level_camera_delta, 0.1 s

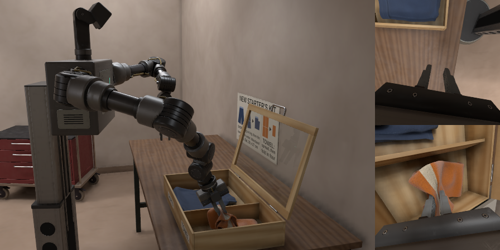R 129 608 1199, 40 91 10, 88 -42 21, 12. L -120 453 1739, 0 100 0, -100 0 -6, 30. Base. Camera 717, 0 22 98, 100 1 0

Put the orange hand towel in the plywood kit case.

R486521497499500503495 L500500500 B500500500
